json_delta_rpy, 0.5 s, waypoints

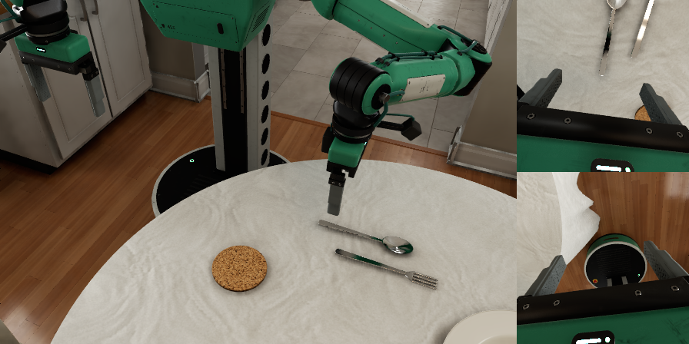R 596 11 245, 0 0 -100, 0 -100 0, 110. L 476 485 111, 0 1 -100, 100 0 0, 110. Camera 1088 576 673, -69 -29 -66, -39 92 0

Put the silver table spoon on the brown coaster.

{"right": {"position": {"x": 0.0, "y": 0.1, "z": 0.0}, "rotation": {"roll": 0.1, "pitch": -0.1, "yaw": 0.0}}, "left": {"position": {"x": 3.4, "y": 53.7, "z": -60.3}, "rotation": {"roll": -0.1, "pitch": 0.2, "yaw": 0.0}, "grip": 0.41}}
